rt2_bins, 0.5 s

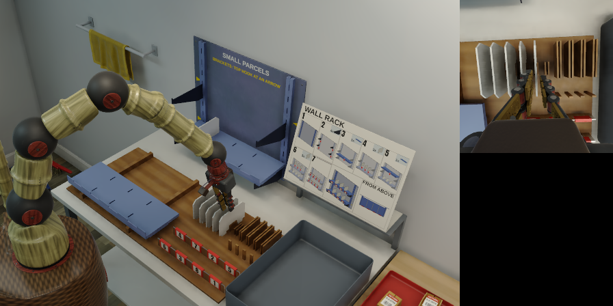R 662 14 144, 23 11 -97, 41 -91 -1, 14. Camera 92 -1260 1425, 33 73 -60, 91 -41 1

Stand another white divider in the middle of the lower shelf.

0 127 128 115 128 128 128 228
